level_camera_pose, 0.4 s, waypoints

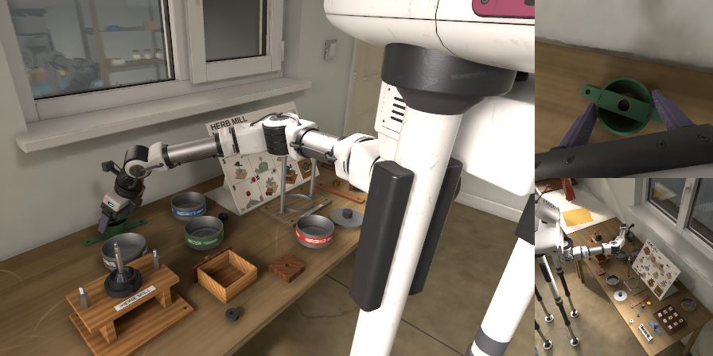R -416 544 812, -48 87 15, 31 1 95, 81. Base. Camera 590, 1 45 90, 100 -2 0
R396636453452587515531501595081 B500500500

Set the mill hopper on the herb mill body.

R396633453452587515531501595067 B499500500
